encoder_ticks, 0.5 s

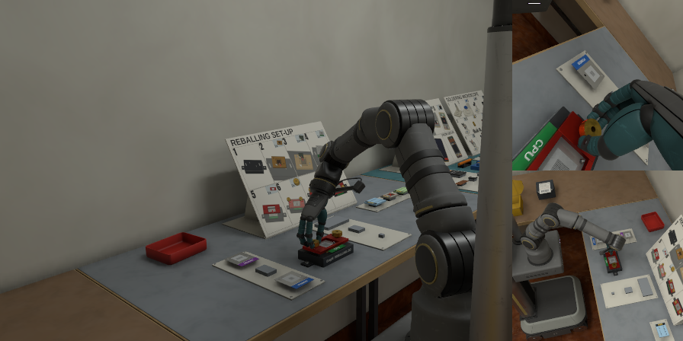R joints 32 33 5 85 29 83 -128, 450 -113 52, 0 0 -100, -2 100 0, 18, tips 12 23 104, 18 53 105, 3 53 105. Torso joints 391. Base. Camera -260 732 487, 71 -67 -23, -69 -72 -5
2407,2419,2100,3017,2384,2991,594,18,12,23,104,18,53,105,3,53,105,391,0,0,2048

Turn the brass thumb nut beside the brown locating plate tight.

2374,2143,2050,3415,2617,2458,1064,3,15,41,98,17,42,101,4,50,104,391,0,0,2048
